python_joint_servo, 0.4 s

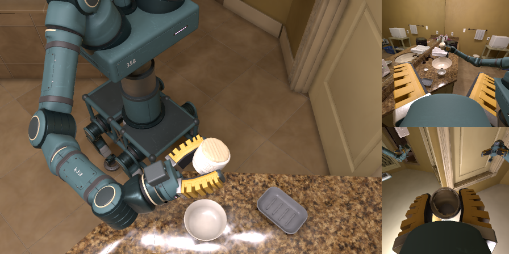R joints 63 106 117 79 147 -58 105, 654 -302 346, 43 82 37, -89 46 0, 49. L joints 21 19 3 100 65 83 51, 540 195 471, 18 -98 -7, -98 -18 -11, 87. Torso joints 216. Camera 834 -550 890, -39 42 -82, 72 70 2
right.servo_j([1.092, 1.850, 2.049, 1.377, 2.569, -1.010, 1.832])
right.gripper.move(0.049)
left.servo_j([0.365, 0.336, 0.058, 1.737, 1.140, 1.456, 0.896])
left.gripper.move(0.087)
torso.move(0.216)

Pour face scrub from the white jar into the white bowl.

right.servo_j([1.106, 1.923, 2.033, 1.344, 2.555, -1.058, 1.758])
right.gripper.move(0.040)
left.servo_j([0.365, 0.338, 0.058, 1.736, 1.140, 1.455, 0.895])
